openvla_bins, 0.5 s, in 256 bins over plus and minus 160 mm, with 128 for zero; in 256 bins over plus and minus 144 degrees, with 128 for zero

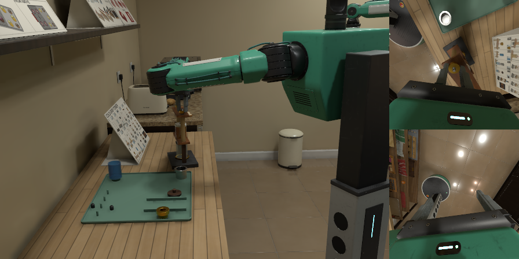R 760 -361 1854, 3 96 28, 90 -15 42, 110. L -58 -96 1785, 3 96 29, -85 -12 50, 28. Camera 1555, -3 -96 -29

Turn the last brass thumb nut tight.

128 128 128 128 128 128 255 127 128 128 129 153 136 46
